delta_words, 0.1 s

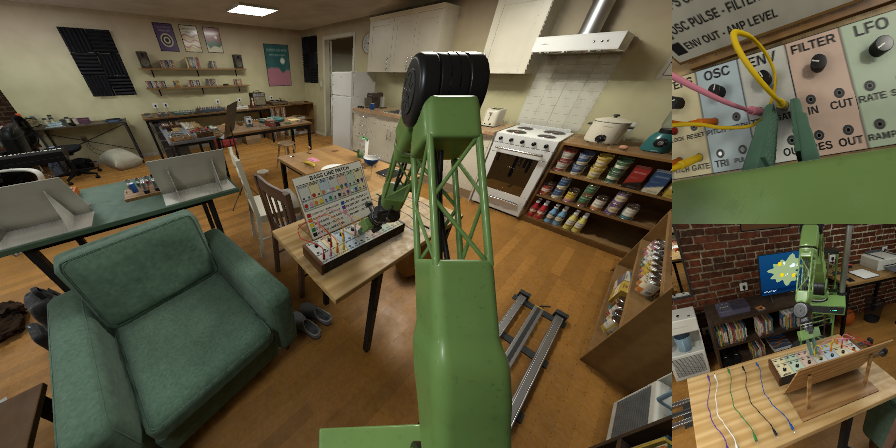R 119 630 845, -34 82 46, 81 0 59, 18. Base. Head -2 35. Camera 1493, 0 57 82, 100 0 0

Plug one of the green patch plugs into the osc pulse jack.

R right 2 up 7 near 4 tipaway 0 B500500500 E499500
